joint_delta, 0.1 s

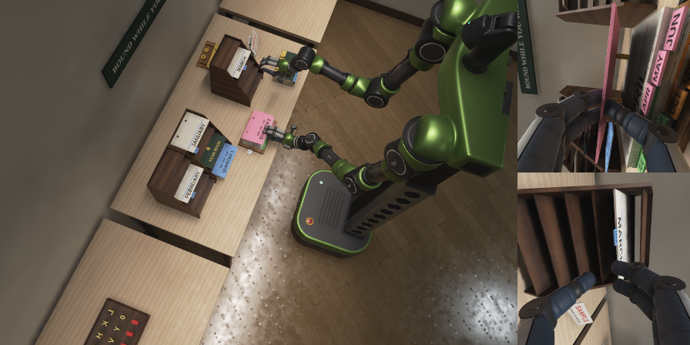R joints 6 4 96 2 -74 -4, 659 -266 207, 91 -3 -42, 42 -1 91, 18, tips 0 -18 146, 12 17 147, -12 17 146. L joints -43 3 58 -65 -35 88, 550 -17 79, 100 -4 3, 3 0 -100, 0, tips 0 7 144, 12 -6 146, -12 -6 146. Torso joints 816. Base. Camera 434 808 1723, 5 -35 -94, -94 -32 7

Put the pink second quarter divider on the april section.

R500500500500500500499t500500500i500500500m500501500 L500504487490504514500t500481490i500518491m500517491 B500500500
